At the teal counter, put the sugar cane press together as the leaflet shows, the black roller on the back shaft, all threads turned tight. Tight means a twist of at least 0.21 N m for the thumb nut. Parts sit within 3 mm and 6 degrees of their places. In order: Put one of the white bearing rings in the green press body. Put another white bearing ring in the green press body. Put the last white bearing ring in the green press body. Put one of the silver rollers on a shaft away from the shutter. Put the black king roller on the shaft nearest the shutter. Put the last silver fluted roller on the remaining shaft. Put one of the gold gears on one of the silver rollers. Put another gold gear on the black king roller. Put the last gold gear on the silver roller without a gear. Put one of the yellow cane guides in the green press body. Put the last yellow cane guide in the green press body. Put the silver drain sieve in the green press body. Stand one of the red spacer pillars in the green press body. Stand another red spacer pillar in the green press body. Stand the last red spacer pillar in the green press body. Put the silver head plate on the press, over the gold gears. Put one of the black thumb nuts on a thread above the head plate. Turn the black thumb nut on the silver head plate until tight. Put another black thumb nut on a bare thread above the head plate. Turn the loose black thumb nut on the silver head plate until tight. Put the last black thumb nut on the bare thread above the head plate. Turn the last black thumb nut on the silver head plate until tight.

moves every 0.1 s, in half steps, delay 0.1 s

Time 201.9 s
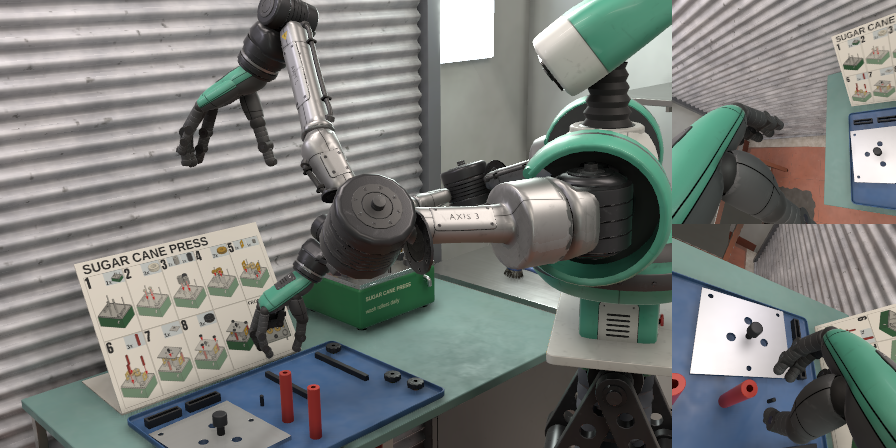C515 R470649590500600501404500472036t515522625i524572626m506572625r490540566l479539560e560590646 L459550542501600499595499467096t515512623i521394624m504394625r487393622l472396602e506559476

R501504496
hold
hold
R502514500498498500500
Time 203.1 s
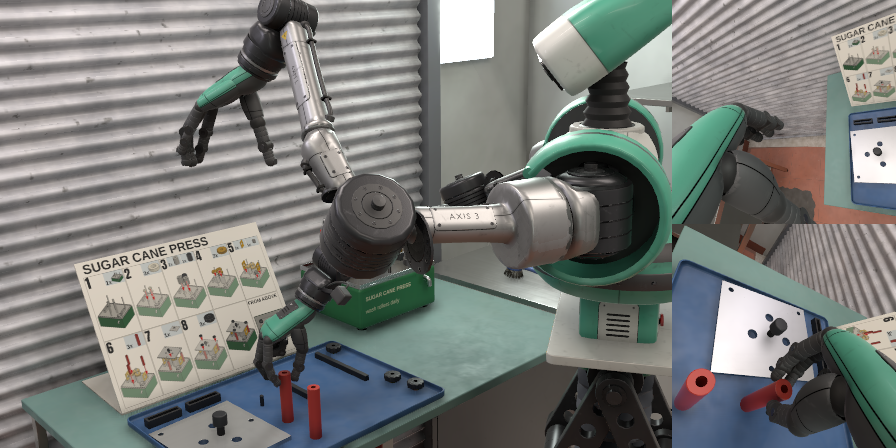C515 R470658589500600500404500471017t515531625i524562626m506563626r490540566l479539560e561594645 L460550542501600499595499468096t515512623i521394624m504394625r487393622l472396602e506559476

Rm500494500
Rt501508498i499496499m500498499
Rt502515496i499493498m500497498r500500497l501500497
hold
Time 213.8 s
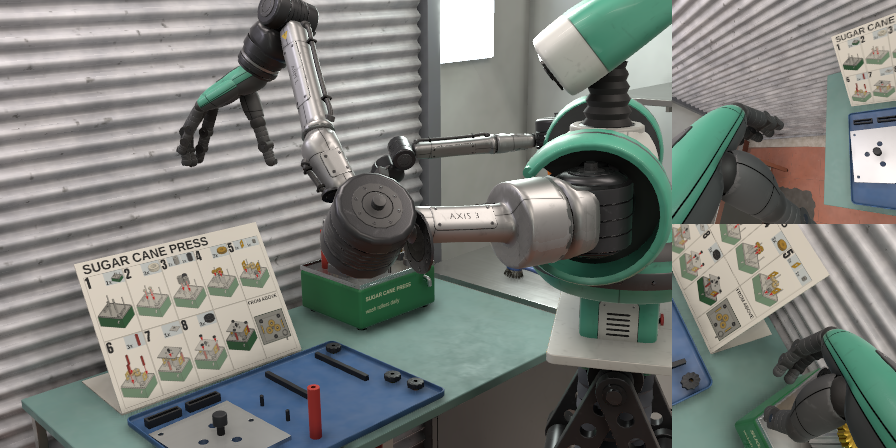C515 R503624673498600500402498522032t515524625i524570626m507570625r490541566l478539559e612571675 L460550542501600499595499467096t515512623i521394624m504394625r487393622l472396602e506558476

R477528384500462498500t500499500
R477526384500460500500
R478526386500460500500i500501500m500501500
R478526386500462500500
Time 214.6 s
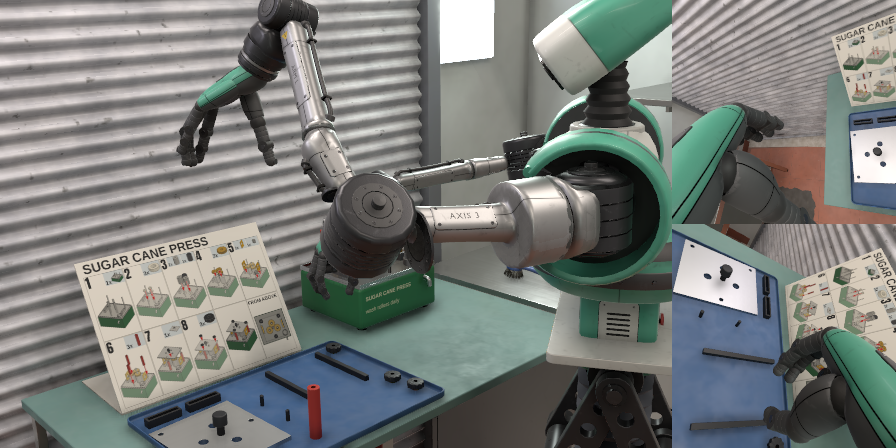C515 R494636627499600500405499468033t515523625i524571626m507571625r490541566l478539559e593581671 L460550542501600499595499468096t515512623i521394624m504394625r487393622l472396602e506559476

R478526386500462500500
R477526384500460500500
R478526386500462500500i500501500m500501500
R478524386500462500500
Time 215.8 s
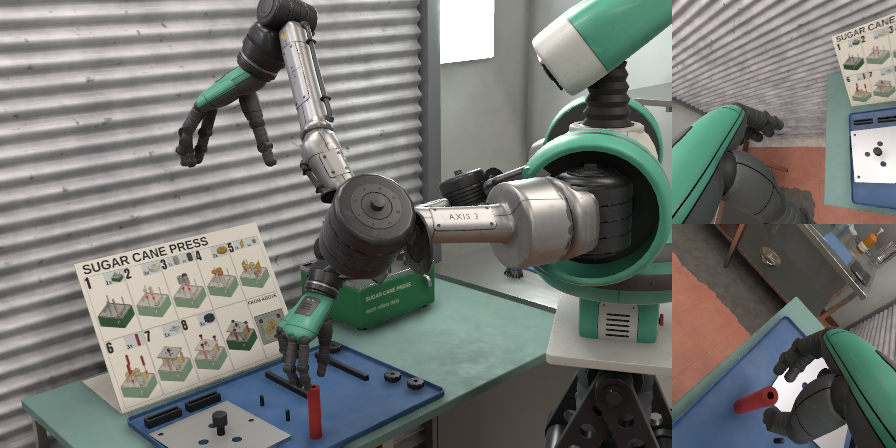C515 R483651573500600500442500419036t515521625i524572626m507572625r490541566l478539559e561592645 L459550542501600500595499467096t515512623i521394624m504394625r487393622l472396602e506559476

hold
R498516500
R496530501t500504500i500495500m499497500
R498538500t500506500i500493500m499495500
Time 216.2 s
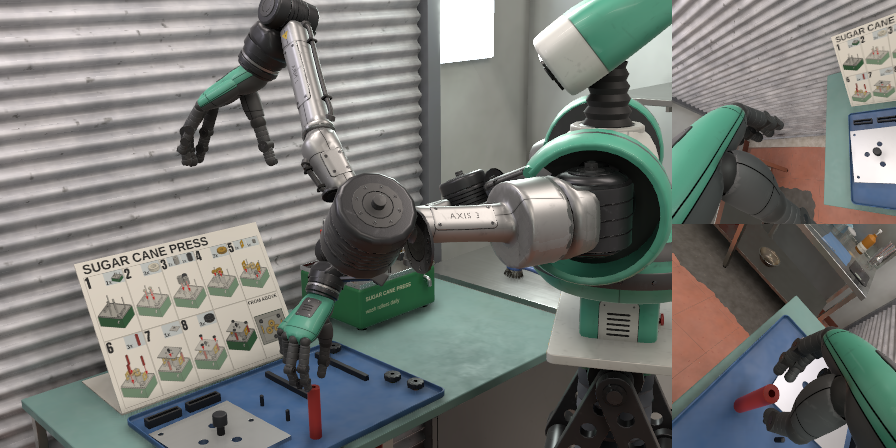C515 R483654574500600500442500419035t515522625i524571626m507572625r490541566l478539559e561594645 L460550542501600499595499467096t515512623i521394624m504394625r487393622l472396602e506559476

R500532500i500493500m500495500
R500522500t500505500i500493500m500495500
Rt500505500i500493500m500495500
R500500500t500505500i500493499m500495500
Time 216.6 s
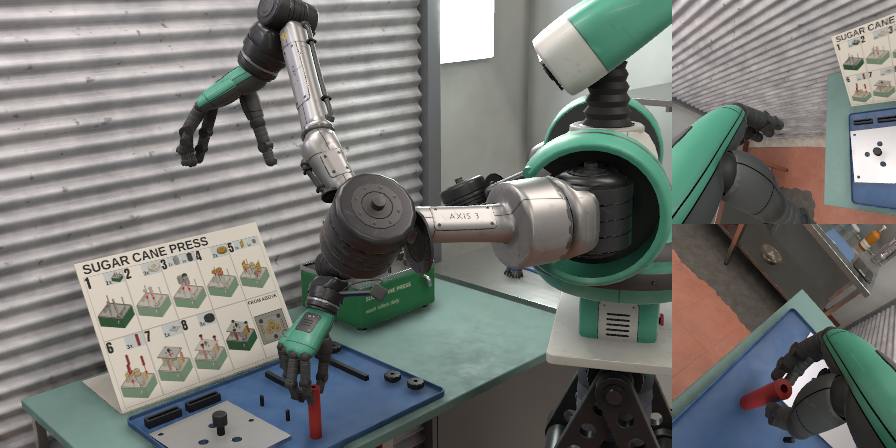C515 R483659574500600500442500419020t515529625i524562626m506565625r490541566l478539559e561596643 L460550542501600499595499468096t515512623i521394624m504394625r487393622l472396602e506559476

Rt500505500i500492499m500495500
Rt501500500i500498499m500495500
Rm500495500
Rt501500499m500495500
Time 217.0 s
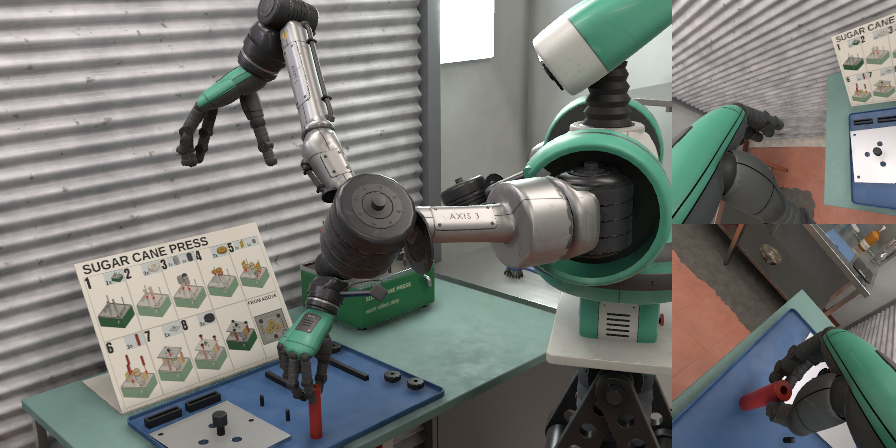C515 R483659574500600500442500419016t514528625i524560626m506559625r490541566l478539559e561596643 L460550542501600499595499468096t515512623i521394624m504394625r487393622l472396602e506559476

Rm500495500
Rm500494500
Rt501507499i499497499m500499499
Rt501514496i499495498m500497497r500500498l500500499
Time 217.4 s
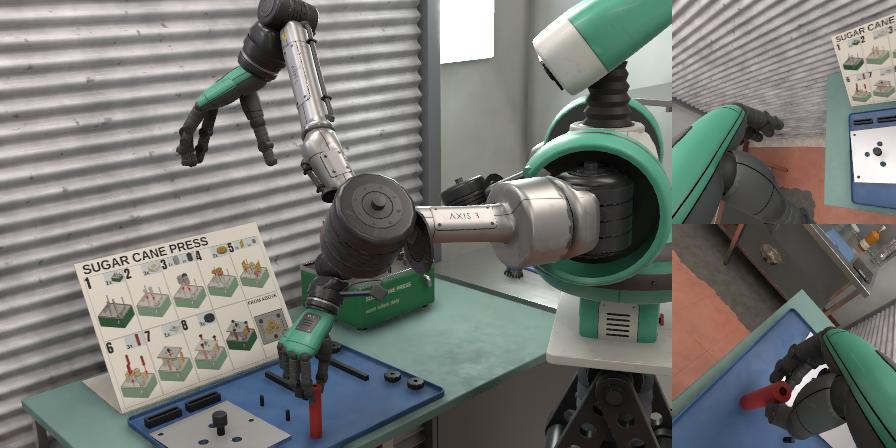C515 R483659574500600500442500419015t515527625i524559625m506555626r490541566l478539559e561596643 L460550542501600499595499468096t515512623i521394624m504394625r487393622l472396602e506559476

R502488500t501516496i499494498m500496497r500500497l501500497
R502466500
R501438508i498493498m499494497r500500497l501501497
R506416523500502498500i498492498r500500497l501501498e504460532
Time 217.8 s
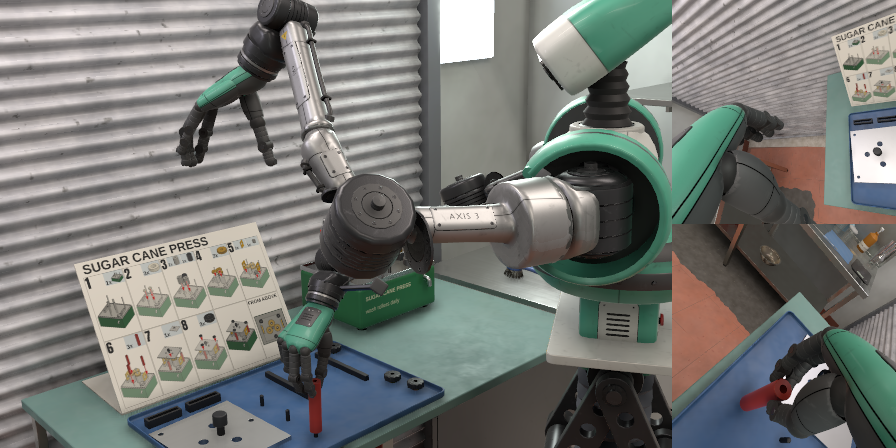C515 R483653574500600500442500419013t515531624i524560625m507557625r490541563l479539556e561594645 L459550542501600499595499467096t515512623i521394624m504394625r487393622l472396602e506559476

R515414548500504498500m499493497l501501498
R525428575500506498500t501515496i499491497m500493497r500500497l500500498
R531446596500508500500t502517495i499490496m500492496l500500498
R533456606500508500500r500500497l500500498
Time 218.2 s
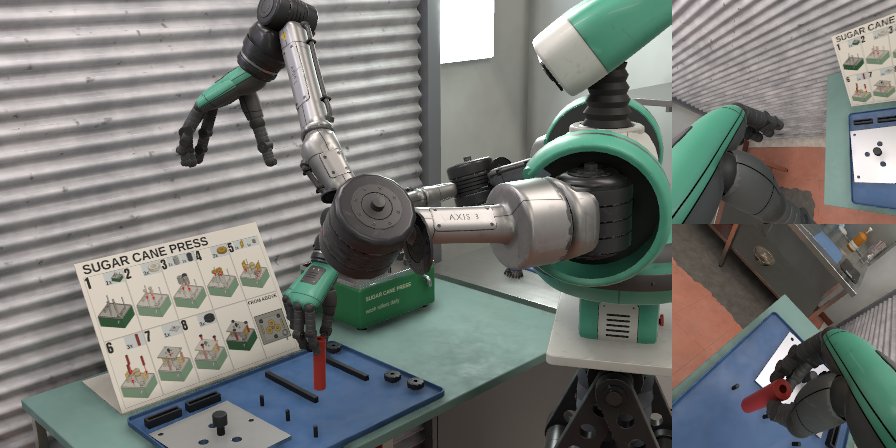C515 R487638587500600500438500421012t515530624i524559625m506556625r490541560l479540553e568586656 L459550542501600500595499467096t515512623i521394624m504394625r487393622l472396602e506559476

R533462608500508498500i498491497r500501497l500501498
R535464606500508498500e568472549
R535464606500508498500e569470545
R533462608500510498500r499501499l500501499e568470539
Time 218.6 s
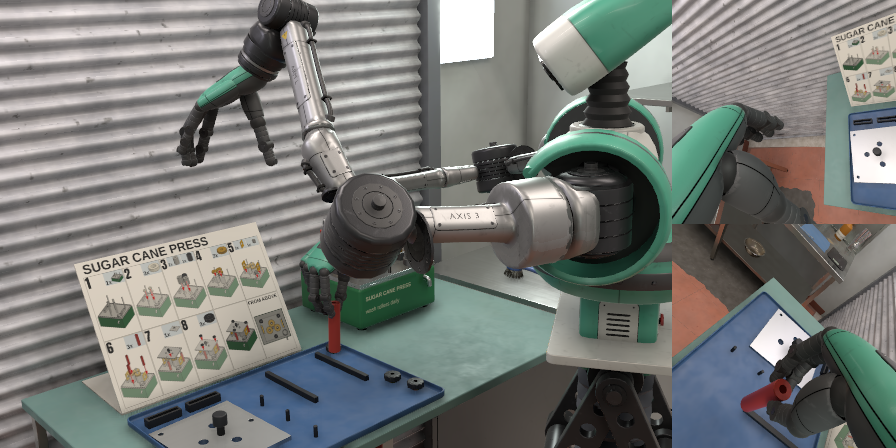C515 R494630609499600500434499425012t515530624i524559625m506556625r490542557l479541551e582581667 L460550542501600500595499467096t515512623i521394624m504394625r487393622l472396602e506558476

R533464608500510498500e567474533
R533462608500508500500
R533464606500508500500
R533464606498508498500
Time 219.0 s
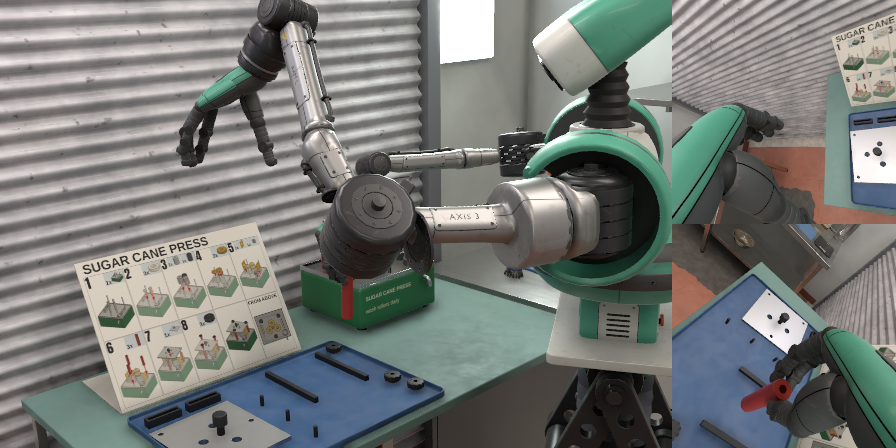C515 R500622630499600499429499429012t515530624i524559625m506556625r490542556l478542551e596576673 L460550542501600499595499467096t515512623i521394624m504394625r487393622l472396602e506559476

R533464606498508498500
R533462606500508498500
R533462606500508500500
R533462606500508500500
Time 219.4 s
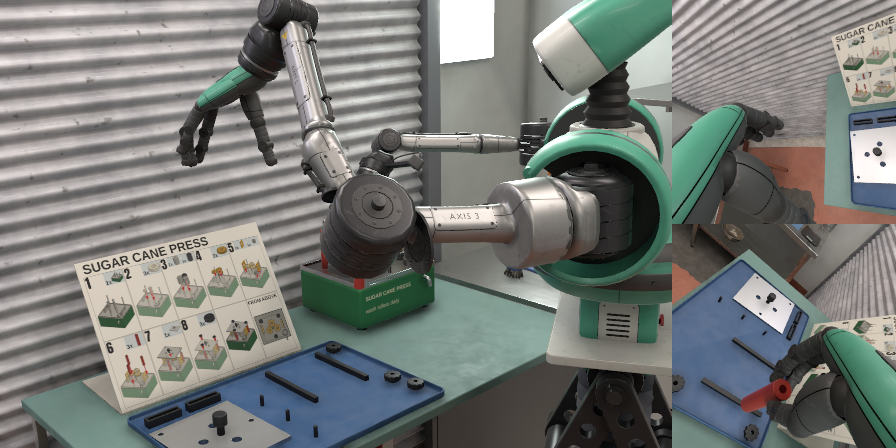C515 R506616649500600499426499433012t515530624i524559625m506556625r490542556l478542551e604573675 L460550542501600500595499467096t515512623i521394624m504394625r487393622l472396602e506559476

R533464606500508498500
R533464606500510498500e525476504
R533462606500510500500
R533462606500508500500
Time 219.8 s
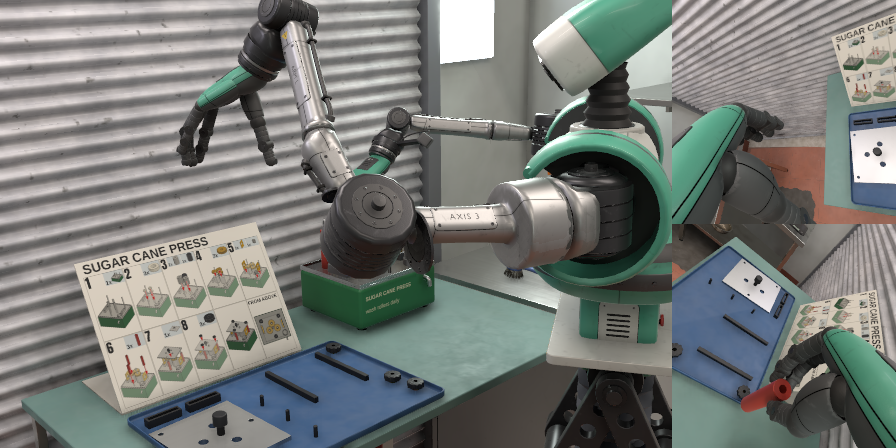C515 R514608674499600498421498439012t515530624i524559625m506556625r490542556l478542551e612568676 L460550542501600499595499468096t515512623i521394624m504394625r487393622l472396602e506559476

R533462604500508500500
R533462606500508498500
R533462606500508500500
R533462606502508500500
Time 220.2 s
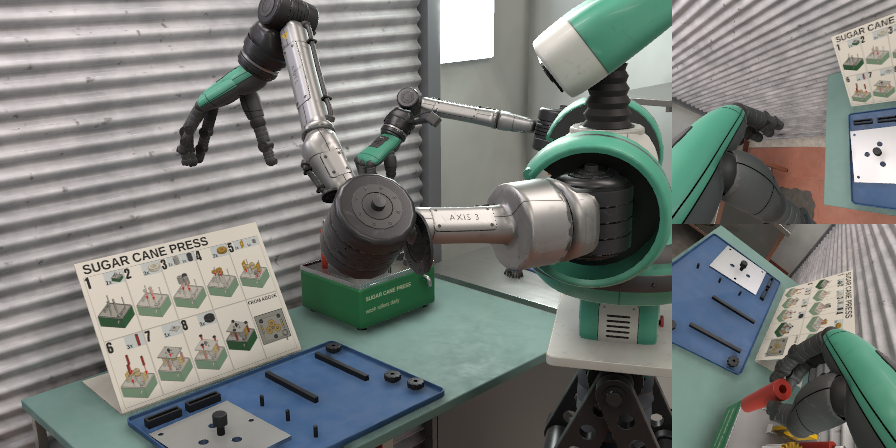C515 R521600695499600497418498443012t515530624i524559625m506556625r490542556l478542551e611567676 L460550542501600499595499467096t515512623i521394624m504394625r487393622l472396602e506559476

R529472596502508500500
R525486583502508498500
R516500556
R509504527
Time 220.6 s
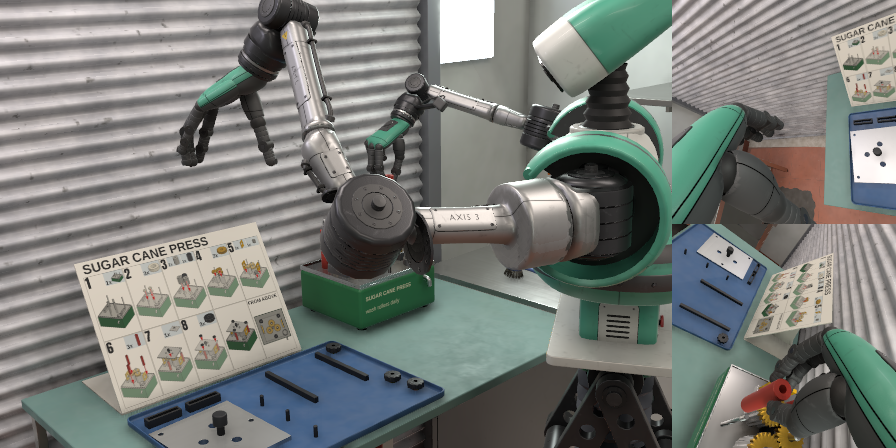C515 R526596711499600497415498447012t515530624i524559625m506556625r490542556l478542551e607566676 L460550542501600499595499467096t515512623i521394624m504394625r487393622l472396602e506559476

hold
hold
R500498498
hold
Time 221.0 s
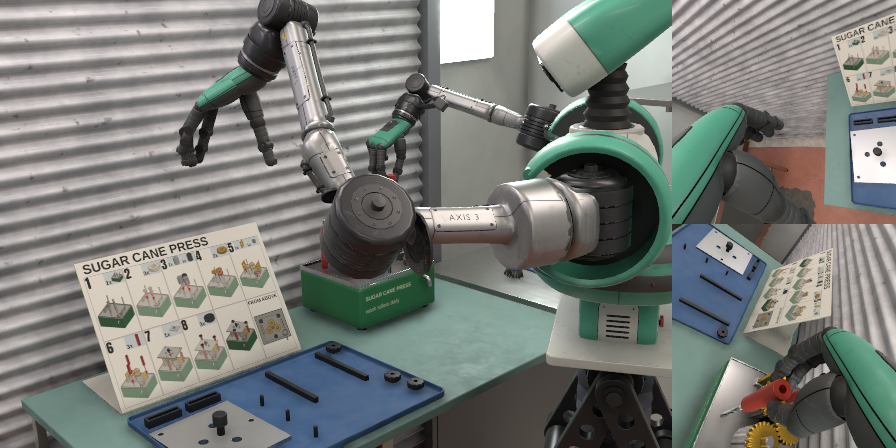C515 R526597713500600498415499447012t515530624i524559625m506556625r490542556l478542551e605566675 L460550542501600499595499468096t515512623i521394624m504394625r487393622l472396602e506559476

hold
R498500500
R498498500
R498498500i498490496m499493497r500501499
hold
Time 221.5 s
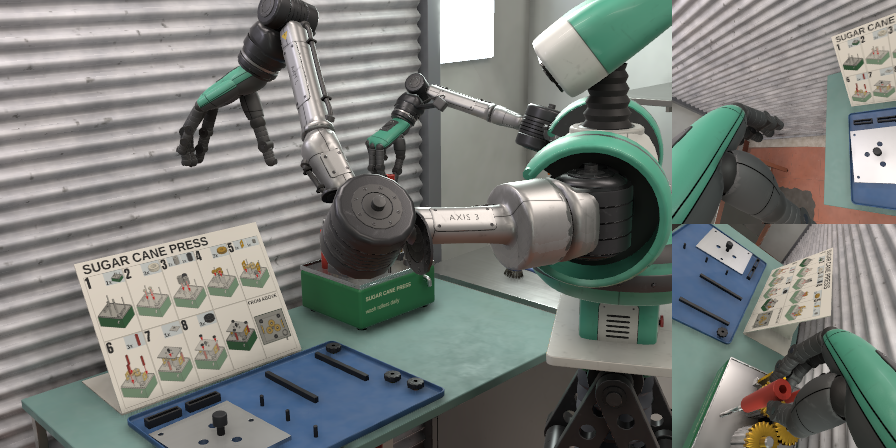C515 R526597713500600498415499447012t515530624i524559625m506556625r490542556l478542551e604566675 L460550542501600499595499467096t515512623i521394624m504394625r487393622l472396602e506559476

hold
hold
R498510500498502498500
R496522501497502496500
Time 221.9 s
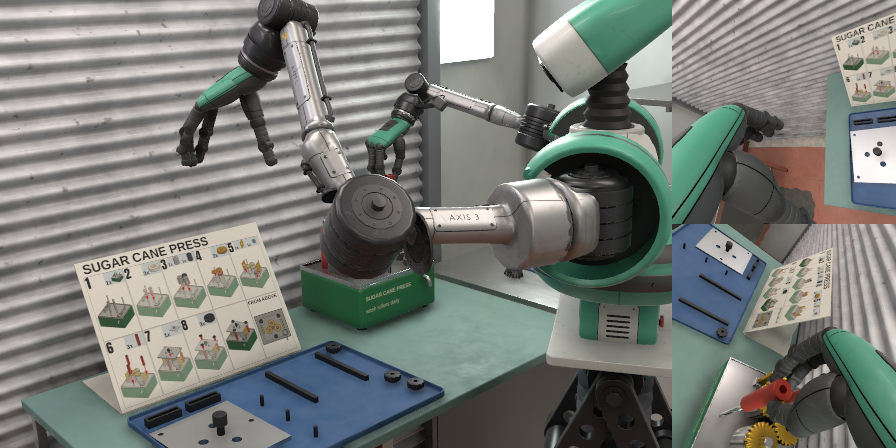C515 R526597713500600498415499448012t515530624i524559625m506555625r490543556l478542551e604566675 L460550542501600499595499467096t515512623i521394624m504394625r487393622l472396602e506559476

R496522501
R498512500
R498506500
R498506500
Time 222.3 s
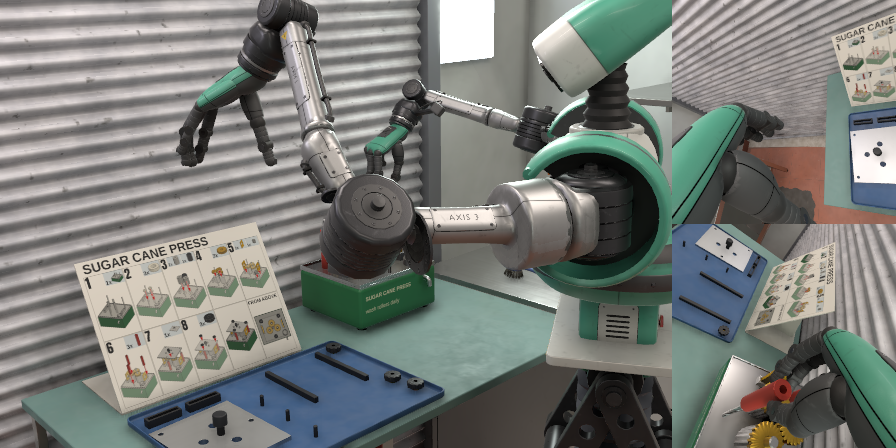C515 R525601713501600497415500448012t515530624i524559625m506555625r490543556l478542551e603567675 L459550542501600499595499467096t515512623i521394624m504394625r487393622l472396602e506559476

R498506500
R498506500
R500506500
R502506500
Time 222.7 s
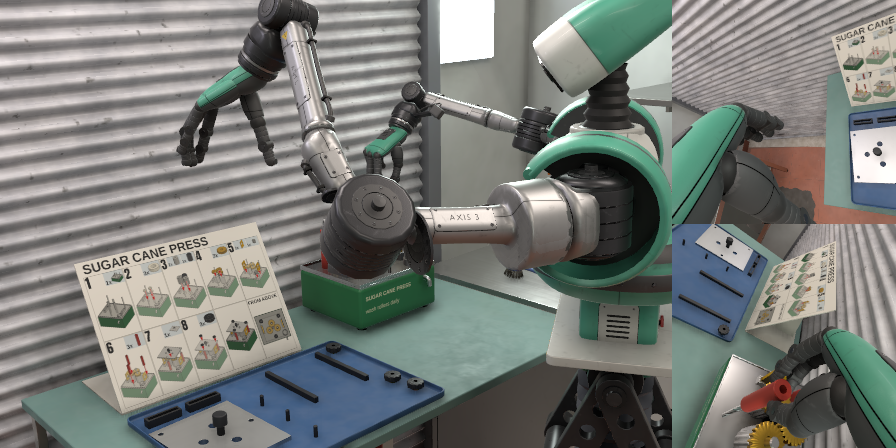C515 R525602713502600497415500448012t515530624i524559625m506555625r490543556l478542551e602567675 L460550542501600499595499467096t515512623i521394624m504394625r487393622l472396602e506559476

hold
hold
R500498498
hold
hold
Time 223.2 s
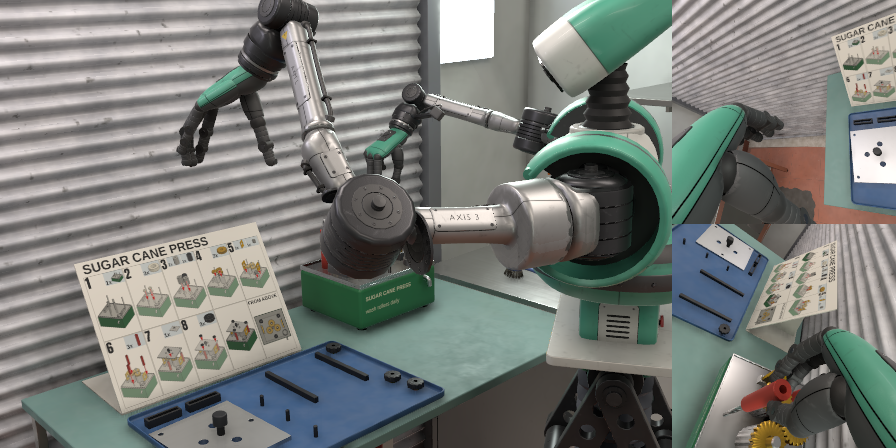C515 R525603713502600497415500448012t515530624i524559625m506555625r490543556l478542551e603567675 L460550542501600499595499468096t515512623i521394624m504394625r487393622l472396602e506559476

R500518500
R500540500
R500566500
R500578500e506516499
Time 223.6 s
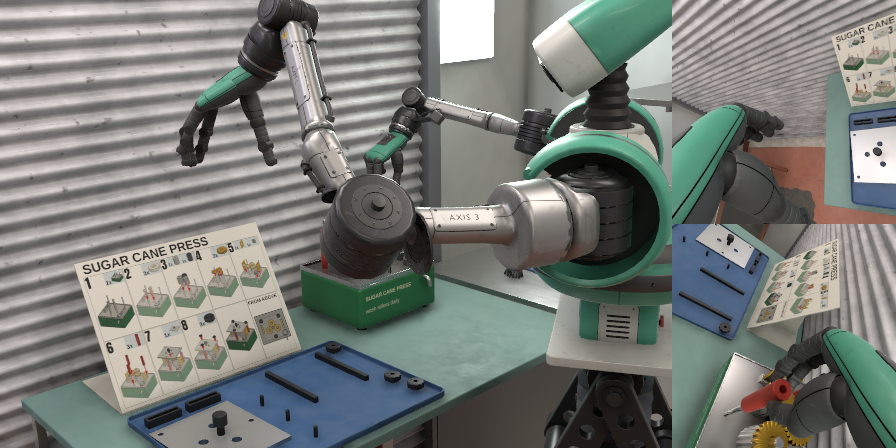C515 R525608713502600497415500448012t515530624i524559625m506555625r490543556l478542551e603570675 L460550542501600499595499467096t515512623i521394624m504394625r487393622l472396602e506559476

R500586498
R500582498m500495498
R500572498
R498554498
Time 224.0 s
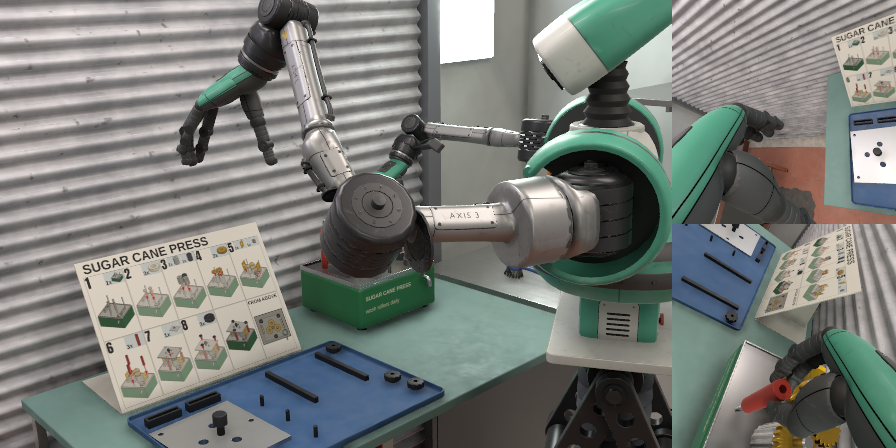C515 R525625713502600497415500448012t514530624i524559625m506555625r490543556l478542551e603574674 L460550542501600499595499468096t515512623i521394624m504394625r487393622l472396602e506559476

R500538498
R500526498
R500514498
hold
